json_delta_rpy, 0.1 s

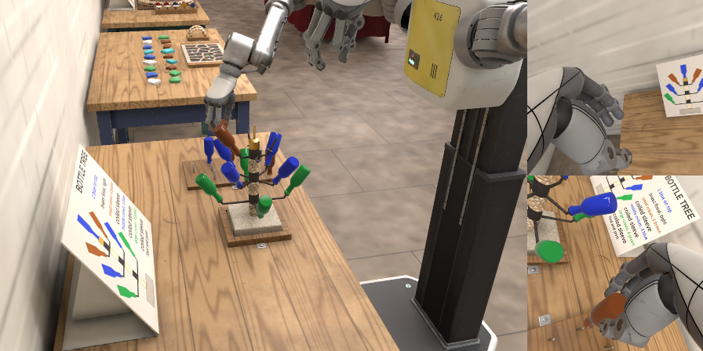R 619 -241 967, 1 -11 -99, 70 71 -7, 25, tips 15 30 134, 26 71 135, 6 72 135, -11 45 62. L 529 383 1345, 7 -16 -99, -91 -42 0, 39, tips 14 -23 134, 26 -78 136, 7 -78 136, -11 -43 71. Base. Camera 825 1168 1577, -20 -85 -48, -97 22 1

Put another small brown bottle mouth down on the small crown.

{"right": {"position": {"x": -8.4, "y": 18.8, "z": 13.4}, "rotation": {"roll": -1.6, "pitch": -0.2, "yaw": 0.2}, "grip": 0.10, "ring": {"ring_x": 0.0, "ring_y": 1.1, "ring_z": -0.6}}}
